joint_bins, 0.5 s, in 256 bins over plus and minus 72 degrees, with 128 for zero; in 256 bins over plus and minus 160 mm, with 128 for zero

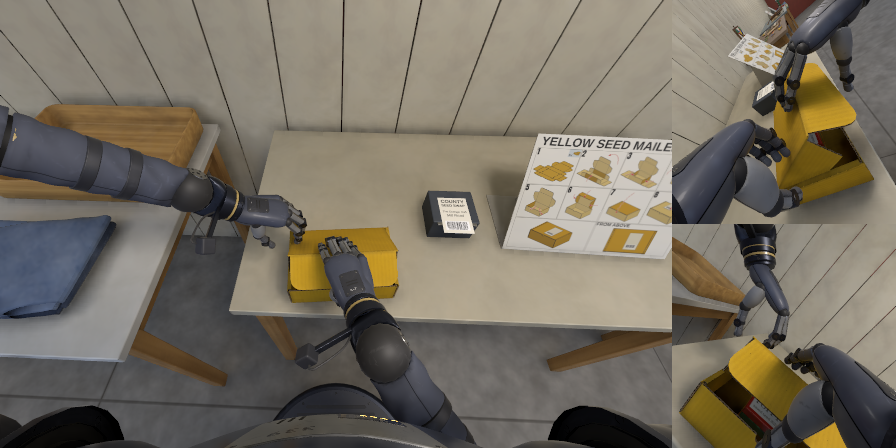R joints -20 5 -40 129 -33 -47 24, 382 9 151, 47 15 -87, 83 27 49, 96, tips 15 -13 123, 21 106 124, 4 106 125, -13 107 121, -28 103 103. L joints 106 37 -147 106 10 12 69, 463 114 148, 3 -14 -99, -20 97 -14, 41, tips 15 -18 125, 21 -74 125, 4 -75 126, -12 -76 121, -27 -78 109. Torso joints 777. Base. Head 0 55. Camera 122 1 698, 57 0 -82, 0 -100 0

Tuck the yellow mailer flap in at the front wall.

153 129 125 119 147 97 129 247 128 128 128 128 128 128 128 128 128 128 128 128 128 128 128 129 119 128 115 111 142 153 110 128 128 128 128 127 128 128 128 128 128 128 128 128 128 128 128 128 128 128 128 128
